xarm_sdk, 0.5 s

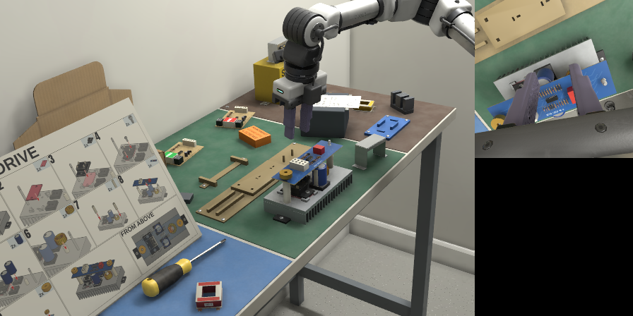R 566 332 135, 12 3 -99, 20 -98 0, 35. Base. Camera -439 995 697, 79 -41 -46, -49 -87 -7
arm.set_servo_cartesian([565.9, 332.1, 134.9, -179.9, -7.0, 11.6])
arm.set_gripper_position(270)
base.move(0.0, 0.0, 0.0)

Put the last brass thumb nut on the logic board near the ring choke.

arm.set_servo_cartesian([659.2, 242.0, 134.3, -180.2, -14.3, 10.7])
arm.set_gripper_position(286)
